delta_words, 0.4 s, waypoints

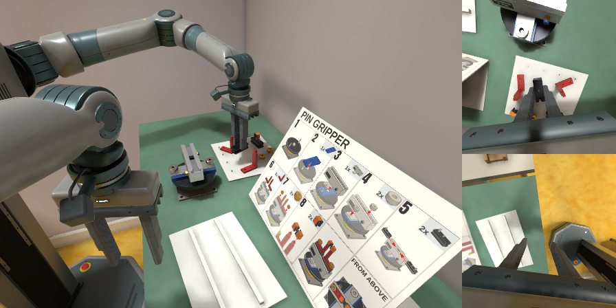R -175 371 258, 0 100 0, -100 0 -3, 64. L 17 440 738, 0 100 0, -66 0 75, 23. Base. Camera 519, -2 55 84, 100 3 0

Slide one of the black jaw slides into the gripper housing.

R right 0 L left 43 up 64 near 84 ccw 29 close 23 B500500500
